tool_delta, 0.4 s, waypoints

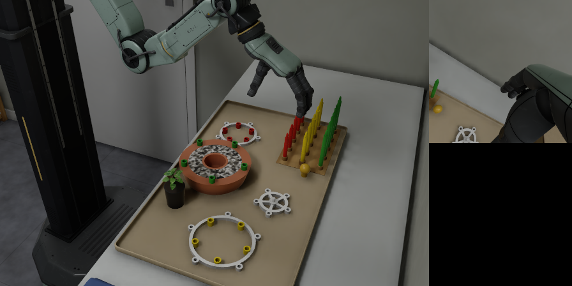R 154 587 952, 0 100 0, 87 0 -49, 115, tips 19 -13 148, 27 125 149, 5 126 150, -16 126 145. Base. Camera 907, 0 60 80, 100 0 0

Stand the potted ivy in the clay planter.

R486481514500500500492t500507501i500493501m500493500r500493500 B500500500
